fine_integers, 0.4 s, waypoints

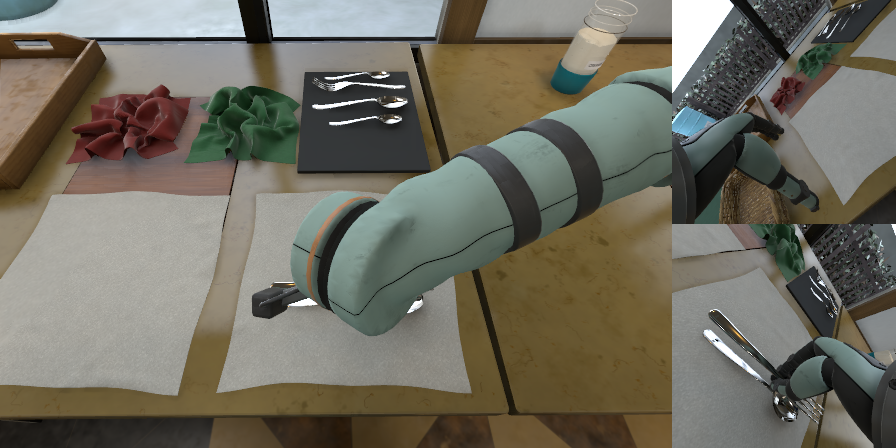R 421 -29 47, -18 -11 -98, 98 -6 -17, 0, tips 12 34 104, 18 42 105, 3 42 105. L 344 443 186, 0 0 -100, -100 0 0, 81, tips 13 10 103, 18 -89 104, 3 -89 105. Base. Head 0 35. Camera 258 2 422, 56 0 -83, 0 -100 0
42125,-2854,4677,-22338,-21269,3193,0,1244,3409,10403,1759,4166,10512,300,4157,10450,34450,44255,18592,22193,-22206,-8,8060,1271,1032,10331,1783,-8901,10427,347,-8950,10526,0,0,0,10,6183

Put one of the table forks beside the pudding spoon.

41671,-2857,3701,-22325,-21258,3223,0,1363,3984,10210,1707,3695,10328,318,4087,10367,34455,44242,18596,22194,-22207,-18,8060,1270,1032,10331,1782,-8901,10427,347,-8950,10526,-7,-15,3,18,6183
